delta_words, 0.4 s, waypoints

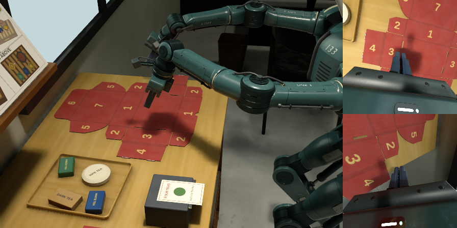R -113 760 1457, -55 83 12, -81 -56 16, 2. L -95 726 1116, -38 92 7, 20 0 98, 4. Base. Camera 1644, -2 57 82, 100 3 0

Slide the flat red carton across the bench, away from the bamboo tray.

R left 7 down 27 tipaway 1 tipleft 3 close 2 L left 76 down 27 near 50 tipaway 1 tipleft 8 close 4 B500500500
